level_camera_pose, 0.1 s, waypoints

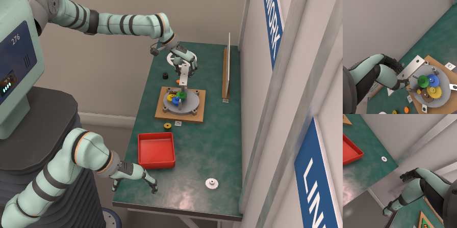R -90 765 512, 0 100 0, 100 0 3, 81, tips 13 -10 103, 18 89 104, 3 90 105. L 52 783 1014, 0 100 -1, -99 0 13, 23, tips 13 -22 104, 20 -58 105, 6 -57 106. Base. Camera 928, 0 70 72, 100 -1 0
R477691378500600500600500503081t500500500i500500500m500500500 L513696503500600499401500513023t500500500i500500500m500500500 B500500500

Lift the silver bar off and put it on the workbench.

R477691378500600500600500505081 L522699520501600500401501513008t501490497i499505499m500507498 B500499500
